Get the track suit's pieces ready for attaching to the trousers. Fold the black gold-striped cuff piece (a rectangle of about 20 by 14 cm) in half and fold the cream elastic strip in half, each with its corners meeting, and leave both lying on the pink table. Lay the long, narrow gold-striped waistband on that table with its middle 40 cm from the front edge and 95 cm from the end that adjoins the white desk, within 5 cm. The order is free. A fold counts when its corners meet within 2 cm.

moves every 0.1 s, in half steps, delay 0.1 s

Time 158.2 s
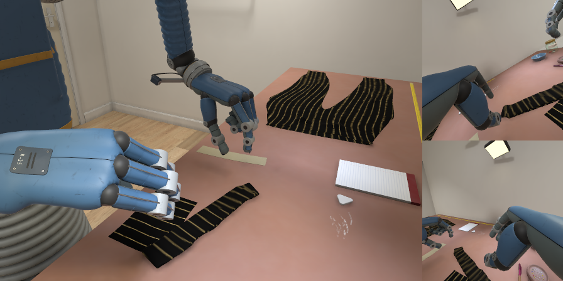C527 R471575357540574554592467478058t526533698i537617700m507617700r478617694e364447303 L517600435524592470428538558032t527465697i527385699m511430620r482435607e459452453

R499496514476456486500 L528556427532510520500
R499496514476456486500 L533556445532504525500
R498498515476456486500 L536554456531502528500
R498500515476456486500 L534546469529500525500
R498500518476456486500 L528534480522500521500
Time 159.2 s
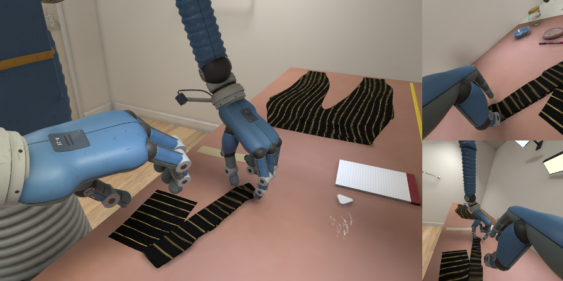C527 R470576362524584548580454540058t526533698i537617700m507617700r478617694e372447308 L524618418500600499429501571032t527465697i527385699m511430620r482435607e461453455

R476578577475456488500
R476592583474454486500
R474600584475454485500e579564547
R477600584475458488500e579564553
R483596579473462492500e576554561
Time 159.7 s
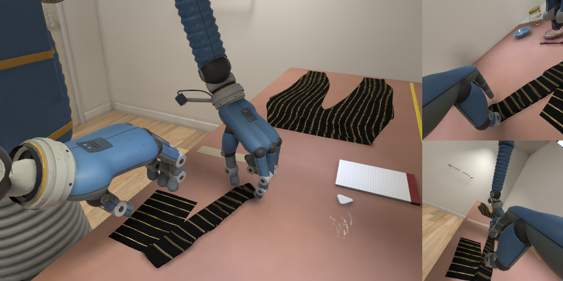C527 R465592375518590539557458571058t526533698i537617700m507617700r478617694e385453317 L524618419501600499429502570032t527466697i527385699m511430620r482435607e460453454

R490588575469472502500
R500582568461484511500
R510572561457494515500
R515564557454498518500
R515552546458500517500
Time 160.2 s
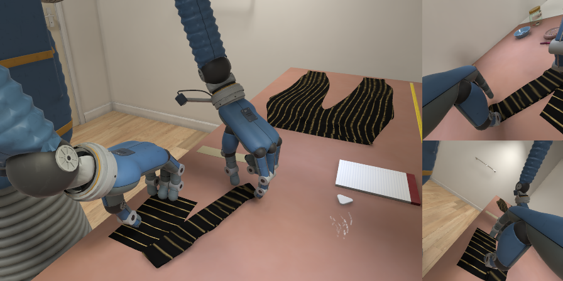C527 R464608387512596526543472586058t526533698i537617700m507617700r478617694e399458332 L524618419501600499429502570032t527466697i527385699m511430620r482435607e460453454

R514538536466500513500
R509524522477500508500
hold
hold
R497498500
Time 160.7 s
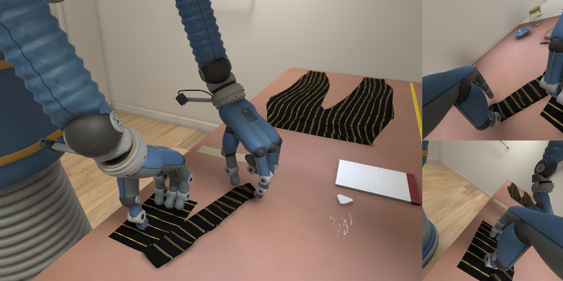C527 R466618394501600502544498590058t526533698i537617700m507617700r478617694e408455355 L525618419501600499429502570032t527466697i527385699m511430620r482435607e460453454

hold
hold
hold
hold
hold
